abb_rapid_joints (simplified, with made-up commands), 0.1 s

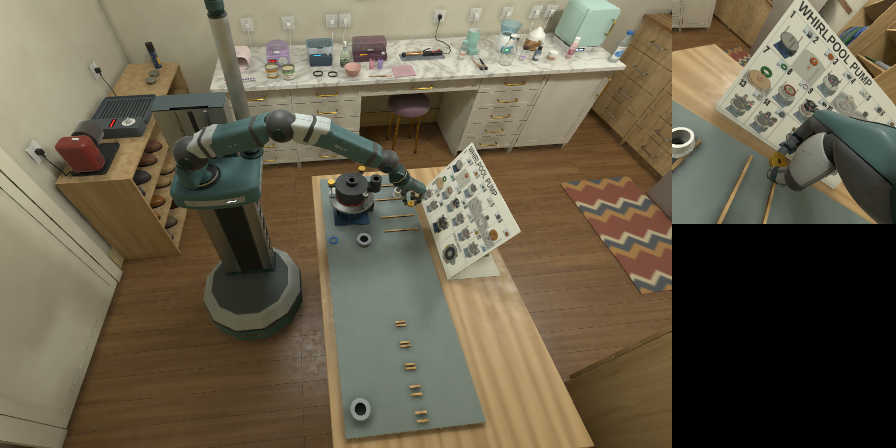R joints -81 63 53 27 0, 170 761 992, 0 0 -100, 16 99 0, 10, tips 15 29 124, 15 63 125, 7 44 64. Torso joints 720. Base. Camera 985 396 1921, -62 6 -78, 10 99 0
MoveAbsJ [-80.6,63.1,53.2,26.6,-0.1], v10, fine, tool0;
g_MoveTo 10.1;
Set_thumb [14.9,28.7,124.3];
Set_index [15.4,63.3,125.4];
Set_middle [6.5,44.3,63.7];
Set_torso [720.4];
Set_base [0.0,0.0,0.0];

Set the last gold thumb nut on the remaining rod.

MoveAbsJ [-80.1,52.1,67.3,23.6,-0.1], v600, fine, tool0;
g_MoveTo 0.0;
Set_thumb [15.9,43.2,120.5];
Set_index [16.8,51.0,121.3];
Set_middle [6.4,44.3,63.6];
